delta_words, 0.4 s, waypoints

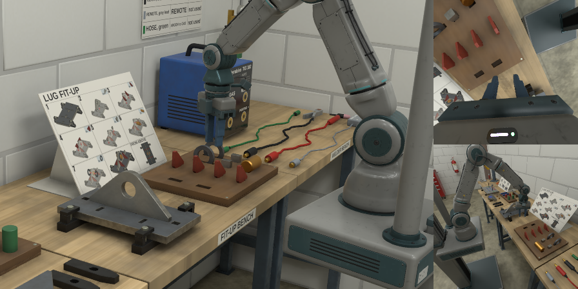R 27 535 1842, 0 100 0, 58 0 -81, 33. Base. Camera 1524, 2 29 96, 100 -6 0

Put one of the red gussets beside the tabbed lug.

R right 68 down 15 away 75 ccw 22
